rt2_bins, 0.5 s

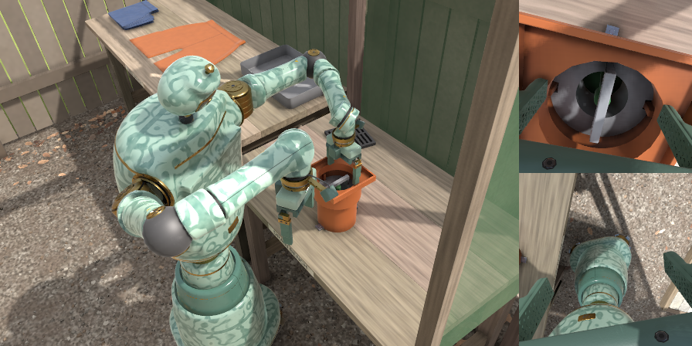R 441 -132 437, 0 0 -100, 0 -100 0, 110. L 395 300 208, 0 0 -100, 87 -50 0, 110. Base. Camera 766 -787 1250, -40 63 -67, 89 45 -10

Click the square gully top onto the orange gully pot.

0 128 128 128 128 128 128 0 130 129 134 128 128 128 0 128 128 128
